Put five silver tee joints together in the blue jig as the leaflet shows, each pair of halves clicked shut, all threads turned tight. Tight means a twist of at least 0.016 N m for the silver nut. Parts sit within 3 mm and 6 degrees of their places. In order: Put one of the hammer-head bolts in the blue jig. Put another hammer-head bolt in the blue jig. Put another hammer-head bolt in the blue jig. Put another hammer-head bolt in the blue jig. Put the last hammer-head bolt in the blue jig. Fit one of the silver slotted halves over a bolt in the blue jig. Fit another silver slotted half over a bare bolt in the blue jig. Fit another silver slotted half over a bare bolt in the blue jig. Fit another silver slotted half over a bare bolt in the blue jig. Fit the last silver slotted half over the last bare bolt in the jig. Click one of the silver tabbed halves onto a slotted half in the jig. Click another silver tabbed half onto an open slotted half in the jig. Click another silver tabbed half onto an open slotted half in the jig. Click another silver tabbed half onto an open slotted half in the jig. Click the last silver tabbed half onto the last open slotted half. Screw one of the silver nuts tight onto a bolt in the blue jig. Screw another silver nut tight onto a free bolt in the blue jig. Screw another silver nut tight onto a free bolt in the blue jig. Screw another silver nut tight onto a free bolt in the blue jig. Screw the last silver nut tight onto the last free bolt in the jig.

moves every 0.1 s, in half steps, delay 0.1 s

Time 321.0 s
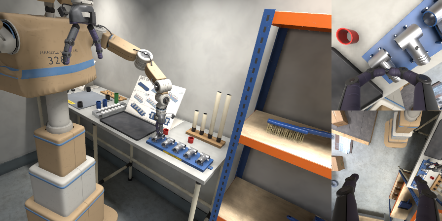C522 R438531418500600500537500593126t500426646i500574647e384466406 L503655523500600500507500400005t500512629i500490630e471550551

L498496501500604500500
L496496501500564500500
hold
hold
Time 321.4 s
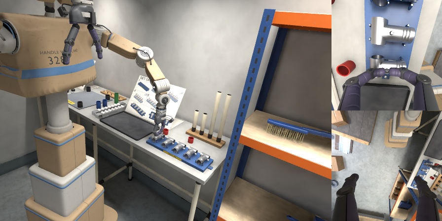C522 R438531418500600500537500593126t500426646i500574647e384466406 L503655523500600500449500414005t500512629i500490630e471548550

L498496501500500500500
hold
hold
L496496501501494498500t500497498i500506497
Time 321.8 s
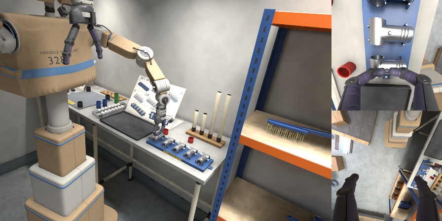C522 R438531418500600500537500593126t500426646i500574647e384466406 L503655523500600500449500414005t500512629i500490630e471548550

L496496501501486498500t500499499i500502499
L496494501500462500500t500501500i500499500
L496492499500436500500t500503500i500497500
L496492501500412500500t500505500i500495500
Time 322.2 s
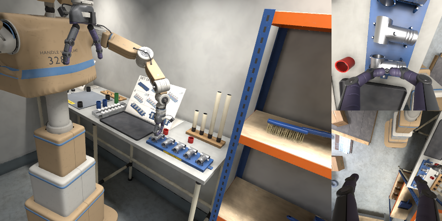C522 R438531418500600500537500593126t500426646i500574647e384466406 L503655523500600500475500403009t500514630i500488631e471549551

L496494501500398500500t500504500
L496496501500390500500t500502500
L496496499500388500500i500498500
L496496501500388500500
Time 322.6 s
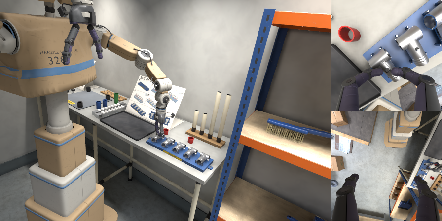C522 R438531418500600500537500593126t500426646i500574647e384466406 L503654523500600500551500414016t500517630i500484631e470552552

L496496501500388500500
L496496501500388500500
L496498501500388500500
L496498501502388501500
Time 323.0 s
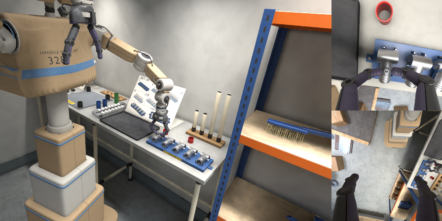C522 R438531418500600500537500593126t500426646i500574647e384466406 L503654523500600499598500482017t500517630i500484631e469556554

L494496498502390501500
L494496498500388500500
L496496501500390500500
L496496501500390500500
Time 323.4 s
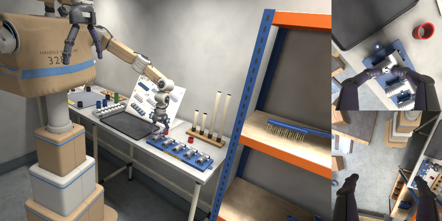C522 R438531418500600500537500593126t500426646i500574647e384466406 L503654523500600500579500561017t500517630i500484631e467559554

L494496500500390500500
L498496501502390501500
L496496501502390501500
L494496498500390500500
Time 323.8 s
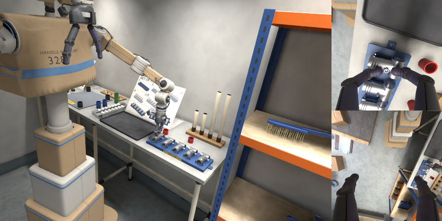C522 R438531418500600500537500593126t500426646i500574647e384466406 L503654523500600500509500600017t500517630i500484631e466562554

L496496501501388498500
L496496501501390498500
L496498499500388500500
L496498499500390500500
